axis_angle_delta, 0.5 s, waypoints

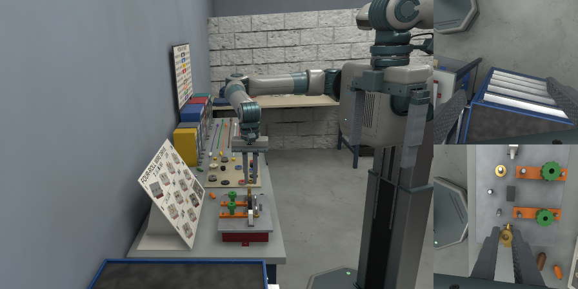R 572 -25 165, 0 -1 -100, 89 -46 0, 20. L 510 493 448, 0 0 -100, 0 100 0, 128. Base. Camera 993 969 684, -27 -91 -33, -95 30 -5

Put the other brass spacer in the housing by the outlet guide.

right position: -0.4 2.7 -2.7; rotation: 0.99 0.04 0.12 0.2; gripper: 0.0
left position: 0.1 -0.1 0.0
base: 0.0 0.0 0.0
